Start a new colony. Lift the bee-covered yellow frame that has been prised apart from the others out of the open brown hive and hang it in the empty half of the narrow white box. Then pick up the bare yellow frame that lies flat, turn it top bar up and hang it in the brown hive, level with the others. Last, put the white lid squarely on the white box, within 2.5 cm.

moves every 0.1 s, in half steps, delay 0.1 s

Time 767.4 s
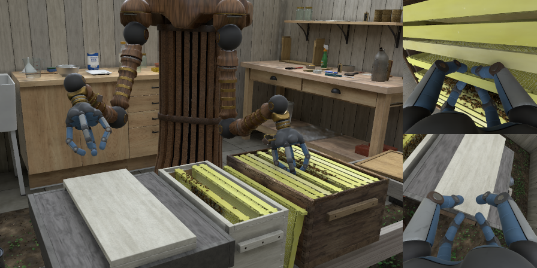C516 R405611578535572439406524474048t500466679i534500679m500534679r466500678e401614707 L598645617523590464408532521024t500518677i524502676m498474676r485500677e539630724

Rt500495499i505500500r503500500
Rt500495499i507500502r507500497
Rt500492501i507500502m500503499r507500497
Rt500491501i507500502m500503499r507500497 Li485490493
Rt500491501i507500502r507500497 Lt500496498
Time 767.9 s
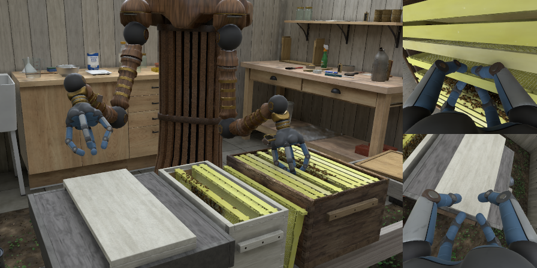C516 R405611578535572440406524474059t500458678i541500681m500537678r473500676e401614707 L598645617523590464408532521024t500518677i524502676m498474676r485500677e539630724

Rt500492501i507500502m500504500r507500497
Rt500491501i507500502m500504500r507500497 Lm510515492
Rt500491500i508500501m500504500r507500496
Rt500492500i508500501m500505500r506500496
Rt500492500i508500501m500505501r506500496
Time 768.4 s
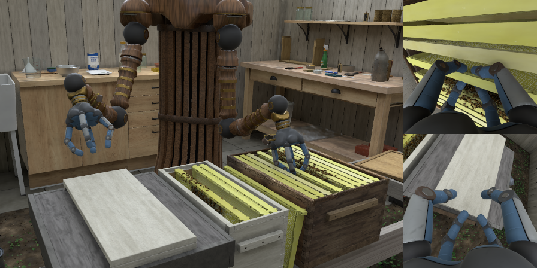C516 R405611578535572440406524474078t500444679i551500683m500542678r483500672e401614707 L598645617523590464408532520024t500518677i524502676m498474676r485500677e539630724

Rt500491500i508500501m500505501r506500496
Rt500491500i508500501m500505501r506500496
Rt500492500i508500501m500505501r506500496 L500496502500500500500
Ri508500501m500505500r506500496
Ri508500501m500505500r506500496 Lm510515493r508502496
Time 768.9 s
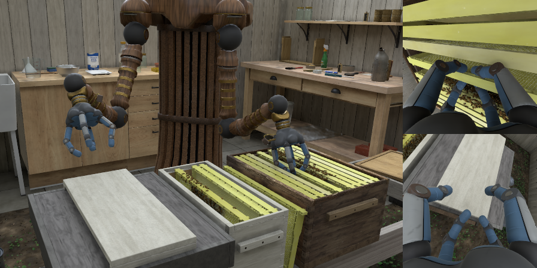C516 R405611578535572440406524474097t500432679i563500684m500549679r491500666e401615707 L598645617523590463408532520024t500518677i524502676m498474676r485500677e539630724

Ri508500501m500504500r506500496
Ri520500499m500508500r514500488 L500498502i487493494m507513494r507502496
Ri520500499m500507500r513500488 L500500502t500499499i495496497m504506497r503501498
Ri520500498r513500488 L500502502504500501500t500501500i501500500m500500499r499500500
Ri520500496r512500487 Lm500499500
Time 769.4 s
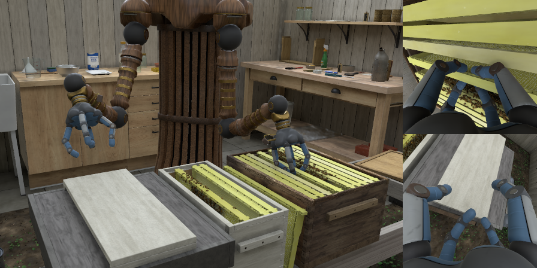C516 R405611578535572439406524474108t500431679i584500685m500558679r506500654e401614707 L598645617524590463408532520025t500518677i525503676m498474676r485500677e539630724

Ri520500495r511500486 Lt500502500i502499500m500498500r498500500
Ri517500496r510500486 Lt500503500i502499500m501498500r497500500
Ri512500497r509500486 Lt500507500i505499500m501495500r494500500
Rr508500485 Lt500517502i513498502m502487502r484500501
Rr507500485 L498502502t500520502i512498502m502487502r485500501
